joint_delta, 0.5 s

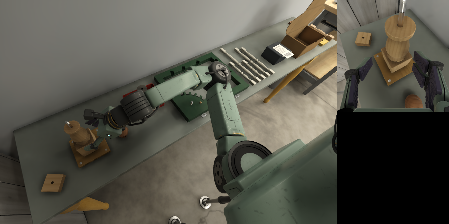R joints 30 94 -68 132 -101 68 41, 570 353 144, 29 64 -71, 91 -41 1, 82. Torso joints 618. Base. Camera 258 264 690, 43 -31 -85, -48 -87 8

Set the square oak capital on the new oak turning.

R410543467584428541708500 B500500500
